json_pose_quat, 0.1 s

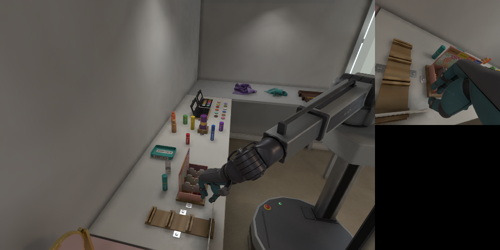R 608 390 860, 1 0 -100, 83 -56 1, 14, tips 15 33 122, 24 62 123, 6 62 123, -8 31 78, -18 32 70. Base. Camera 602 887 1391, 15 -88 -46, -98 -18 2
{"arm": {"position": [0.608, 0.390, 0.860], "rotation": [0.005, 0.884, 0.468, 0.005], "gripper": 0.014, "thumb": [0.015, 0.033, 0.122], "index": [0.024, 0.062, 0.123], "middle": [0.006, 0.062, 0.123], "ring": [-0.008, 0.031, 0.078], "little": [-0.018, 0.032, 0.070]}, "base": [0.000, 0.000, 0.000]}

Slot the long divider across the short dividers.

{"arm": {"position": [0.599, 0.407, 0.859], "rotation": [0.000, 0.840, 0.543, 0.006], "ring": [-0.008, 0.031, 0.077], "little": [-0.018, 0.032, 0.071]}}
